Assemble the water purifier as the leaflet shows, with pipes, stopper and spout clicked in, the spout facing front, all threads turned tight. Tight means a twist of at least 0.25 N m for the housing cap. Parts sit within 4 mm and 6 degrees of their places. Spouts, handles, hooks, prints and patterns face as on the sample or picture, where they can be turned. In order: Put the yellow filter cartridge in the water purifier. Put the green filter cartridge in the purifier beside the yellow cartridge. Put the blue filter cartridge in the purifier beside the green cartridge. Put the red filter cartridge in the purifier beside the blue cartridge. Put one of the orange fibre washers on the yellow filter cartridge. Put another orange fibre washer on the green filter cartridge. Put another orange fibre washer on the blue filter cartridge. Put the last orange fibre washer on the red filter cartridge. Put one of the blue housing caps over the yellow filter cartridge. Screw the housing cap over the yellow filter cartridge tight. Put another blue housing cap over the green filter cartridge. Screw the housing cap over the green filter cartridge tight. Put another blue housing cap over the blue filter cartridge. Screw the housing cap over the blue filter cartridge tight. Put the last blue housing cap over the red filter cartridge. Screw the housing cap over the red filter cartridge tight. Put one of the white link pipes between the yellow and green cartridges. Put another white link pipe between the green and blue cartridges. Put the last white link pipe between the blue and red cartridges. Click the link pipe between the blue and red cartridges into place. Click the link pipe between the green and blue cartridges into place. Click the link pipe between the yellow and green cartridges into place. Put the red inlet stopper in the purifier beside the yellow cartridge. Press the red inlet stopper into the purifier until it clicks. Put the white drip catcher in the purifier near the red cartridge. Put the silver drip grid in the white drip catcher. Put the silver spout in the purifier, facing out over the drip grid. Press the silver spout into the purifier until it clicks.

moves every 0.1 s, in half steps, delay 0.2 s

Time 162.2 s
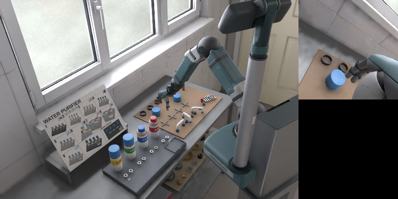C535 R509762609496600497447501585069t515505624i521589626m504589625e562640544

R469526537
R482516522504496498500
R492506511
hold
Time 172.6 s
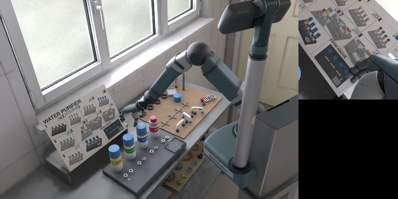C535 R463748555489599505412488545060t519513624i521588626m504588626e548632517

R550502469t499490500
R529502450500494500500t502491499
R505502442500490500500t506493499
R478502446499488498500t508497500
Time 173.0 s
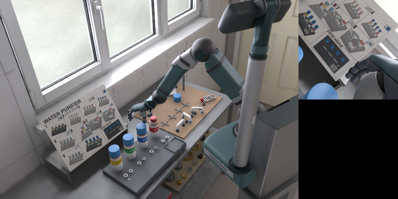C535 R474748555489599506413487547065t508509624i521588626m504588626e552628517

R457502456499490498500t509501501
R441500479498492501500t508504501
R436502506t504507501
R449502533501502502500t500508500
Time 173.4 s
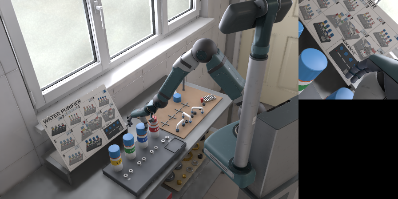C535 R472748543489599505409488540076t514498624i521588626m504588626e551627512

R469500551501506502500t496509500
R495502558500510500500t492507500
R520502555500510500500t490502500
R542502537500508500500t489497500
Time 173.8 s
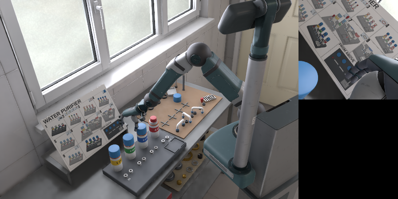C535 R461748549489599505410488541067t525507624i521588626m504588626e547632515

R555504518501508502500t491494500
R558504492t494491500
R550502469502498499500t498490500
R529502450501492497500t502490500
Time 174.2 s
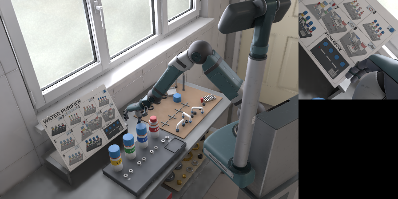C535 R469749558489599505413488548060t512514624i521588626m504588626e550631518

R507502441499490498500t505492500
R478500446500490500500t508496500
R457500456500490500500t509500501
R441500479500492500500t510504501
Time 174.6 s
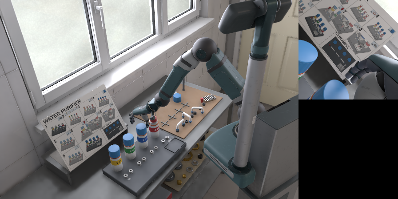C535 R476749548489599506411488544072t507501623i521588626m504588626e552627514

R436500504t507508501
R449500531501502502500t502511501
R467500551501506502500t497511501
R493500559500510500500t493509500
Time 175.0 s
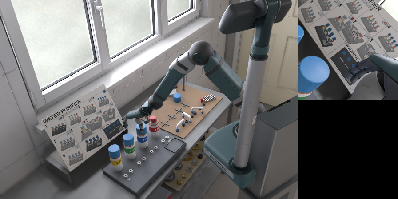C535 R465749543489599505408488539076t521497624i521588626m504588626e548630513

R518500556500510500500t487506500
R541502540500510500500t488498500
R555504518502504499500t488494500
R550506480506490490500t492491500
